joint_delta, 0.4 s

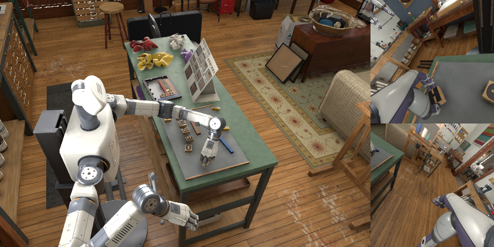R joints 85 95 -54 129 -92 83 -144, 403 -381 269, 0 0 -100, 100 0 0, 96, tips 15 -12 123, 21 106 124, 4 106 125, -13 107 122, -28 104 102. L joints 66 20 -58 65 -85 93 103, 577 67 47, 0 0 -100, 46 89 0, 37, tips 15 -20 124, 24 -72 126, 6 -72 125, -10 -40 58, -21 -40 53. Torso joints 661. Base. Camera 363 -862 1249, 7 71 -70, 100 -7 3

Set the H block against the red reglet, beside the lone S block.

R500500500500500501500500 L460661557688526455664485t502483496i499509498m500508498r500500499l500499499
